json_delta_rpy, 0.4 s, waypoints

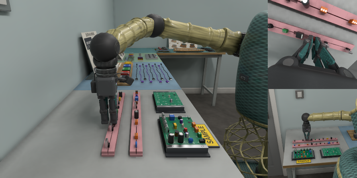R 786 212 38, 0 0 -100, 6 100 0, 8. Camera 729 772 327, -5 -95 -32, -100 5 -1

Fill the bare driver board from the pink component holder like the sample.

{"arm": {"position": {"x": -9.4, "y": -7.9, "z": 21.6}, "grip": 0.00}}
